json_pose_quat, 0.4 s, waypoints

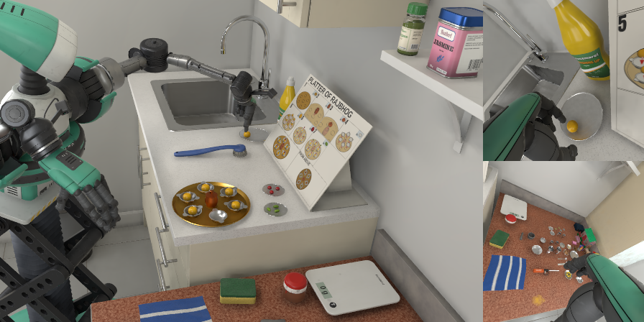R 382 -317 249, 0 0 -100, 100 0 0, 96, tips 15 -12 123, 21 106 124, 4 106 125, -13 107 122, -28 104 102. L 475 557 65, -1 1 -100, 7 -100 -1, 24, tips 15 -19 125, 15 -74 126, 6 -44 74, -9 -40 65, -21 -39 59. Base. Camera 847 -973 813, -21 84 -50, 96 28 6
{"right": {"position": [0.382, -0.317, 0.249], "rotation": [0.000, -0.707, -0.707, 0.000], "gripper": 0.096, "thumb": [0.015, -0.012, 0.123], "index": [0.021, 0.106, 0.124], "middle": [0.004, 0.106, 0.125], "ring": [-0.013, 0.107, 0.122], "little": [-0.028, 0.104, 0.102]}, "left": {"position": [0.475, 0.557, 0.065], "rotation": [0.006, -0.999, -0.035, 0.005], "gripper": 0.024, "thumb": [0.015, -0.019, 0.125], "index": [0.015, -0.074, 0.126], "middle": [0.006, -0.044, 0.074], "ring": [-0.009, -0.040, 0.065], "little": [-0.021, -0.039, 0.059]}, "base": [0.000, 0.000, 0.000]}

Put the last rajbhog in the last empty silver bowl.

{"left": {"position": [0.470, 0.586, 0.043], "rotation": [0.010, -0.999, -0.036, 0.003]}}
